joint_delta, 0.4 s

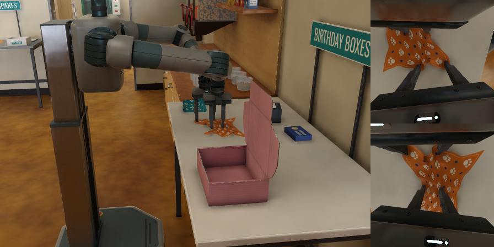R joints 82 3 -108 84 83 -71 -6, 566 81 813, 0 0 -100, 100 0 0, 44. L joints 83 39 -111 112 74 -68 -4, 523 192 813, 0 0 -100, -99 -16 0, 79. Torso joints 744. Base. Camera 254 -1580 1474, 9 93 -36, 100 -10 -1

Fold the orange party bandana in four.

R496505496523489501527519 L498509494500495504471511 T499 B500500500
